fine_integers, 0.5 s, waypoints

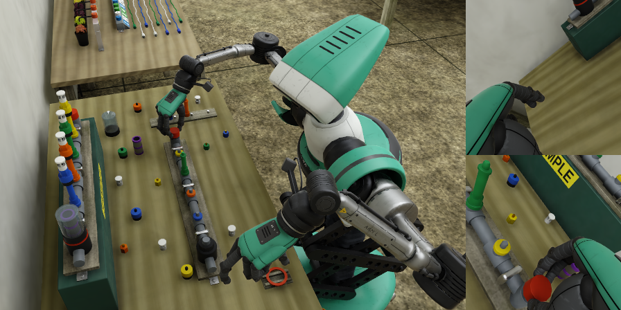R 498 -301 81, 1 4 -100, 88 48 3, 25, tips 15 25 124, 24 66 125, 6 65 125, -10 43 56, -22 42 51. L 442 399 273, 0 0 -100, -100 0 0, 96, tips 15 12 123, 24 -105 124, 6 -106 125, -10 -40 66, -21 -39 59. Base. Camera 612 865 1001, -19 -72 -67, -96 27 -1
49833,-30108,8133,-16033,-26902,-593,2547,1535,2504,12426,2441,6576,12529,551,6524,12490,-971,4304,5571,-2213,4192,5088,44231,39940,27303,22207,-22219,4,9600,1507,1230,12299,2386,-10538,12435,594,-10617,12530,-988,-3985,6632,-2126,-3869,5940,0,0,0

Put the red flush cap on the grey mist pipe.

49933,-30218,8101,-27697,-15322,-569,1130,1804,5328,11486,2192,5130,12106,538,5258,12001,-984,4178,5607,-2151,4101,5081,44327,39893,27287,22232,-22241,-24,9600,1504,1200,12308,2309,-10565,12424,601,-10619,12530,-1020,-4018,6601,-2077,-3858,5919,8,15,2
